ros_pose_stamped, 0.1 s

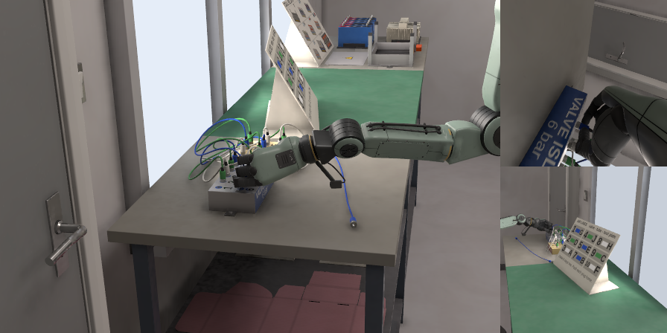R 676 129 67, 80 -49 -35, 51 86 -2, 0, tips 21 43 128, 25 68 131, 8 54 75, -14 52 67. Base. Camera 274 1637 673, 23 -91 -35, -97 -23 -4
pose: {position: {x: 0.6759, y: 0.1287, z: 0.0674}, orientation: {x: 0.213, y: 0.793, z: -0.159, w: 0.548}}
gripper: {position: 0.0000}
thumb: {thumb_x: 0.0211, thumb_y: 0.0430, thumb_z: 0.1278}
index: {index_x: 0.0250, index_y: 0.0685, index_z: 0.1308}
middle: {middle_x: 0.0082, middle_y: 0.0538, middle_z: 0.0752}
ring: {ring_x: -0.0136, ring_y: 0.0520, ring_z: 0.0674}
base: {forward: 0.0000, left: 0.0000, turn_left: 0.000}

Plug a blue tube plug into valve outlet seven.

pose: {position: {x: 0.6749, y: 0.1280, z: 0.0556}, orientation: {x: 0.211, y: 0.796, z: -0.163, w: 0.543}}
thumb: {thumb_x: 0.0245, thumb_y: 0.0589, thumb_z: 0.1199}
index: {index_x: 0.0275, index_y: 0.0523, index_z: 0.1206}
middle: {middle_x: 0.0082, middle_y: 0.0537, middle_z: 0.0752}
ring: {ring_x: -0.0135, ring_y: 0.0520, ring_z: 0.0675}
